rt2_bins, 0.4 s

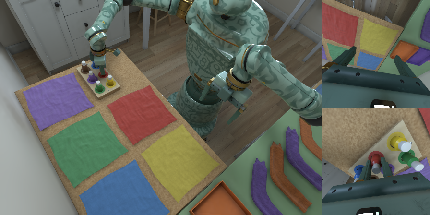R 612 -283 843, 0 0 -100, 50 87 1, 28. L 472 279 1084, 21 2 -98, -8 100 0, 110. Base. Camera 884 391 1636, -40 -35 -85, -77 63 11

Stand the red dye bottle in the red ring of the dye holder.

0 128 128 128 128 128 128 149 128 128 128 128 128 128 0 128 128 128
